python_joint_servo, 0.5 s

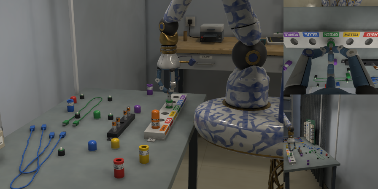R joints -14 14 -38 133 13 36 -94, 354 -120 98, -1 -1 -100, 50 87 -2, 9, tips 0 -12 145, 11 6 145, -11 6 145. Torso joints 508. Base. Camera 61 1266 489, 27 -92 -28, -96 -28 -2
arm.servo_j([-0.241, 0.242, -0.669, 2.328, 0.226, 0.637, -1.642])
arm.gripper.move(0.009)
arm.move_thumb(0.000, -0.012, 0.145)
arm.move_index(0.011, 0.006, 0.145)
arm.move_middle(-0.011, 0.006, 0.145)
torso.move(0.508)
base.move(0.000, 0.000, 0.000)

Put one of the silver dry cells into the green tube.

arm.servo_j([-0.174, 0.325, -0.605, 2.349, 0.321, 0.551, -1.728])
arm.gripper.move(0.000)
arm.move_thumb(0.000, -0.001, 0.140)
arm.move_index(-0.003, -0.001, 0.137)
arm.move_middle(0.003, -0.001, 0.137)
